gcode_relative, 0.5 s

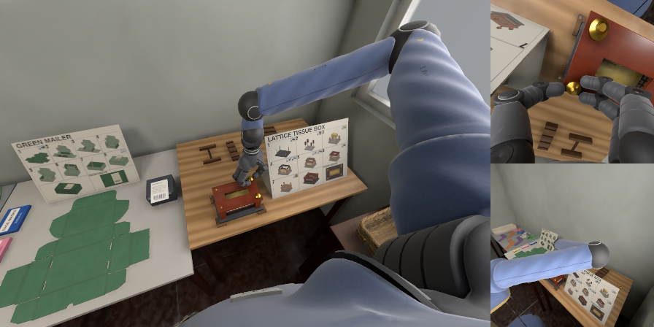R 591 -218 930, 0 0 -100, -29 96 0, 23, tips 0 -24 159, 15 22 160, -15 22 160. Base. Head -19 48. Camera 131 -33 1590, 63 -22 -75, -33 -94 0

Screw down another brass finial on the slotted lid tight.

G91 G1 X1.2 Y2.3 Z0.0 A0.0 B0.0 C50.8 S23.9
